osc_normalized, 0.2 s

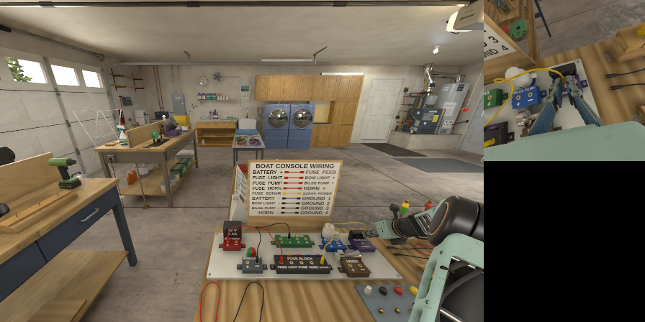R 635 -431 105, 65 -1 -76, -1 -100 0, 10. Base. Camera 13 136 682, 94 1 -34, 1 -100 0

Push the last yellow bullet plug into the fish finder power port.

[0.003, -0.003, -0.039, 0.000, 0.000, 0.000, 1.00, 0.000, 0.000, 0.000]
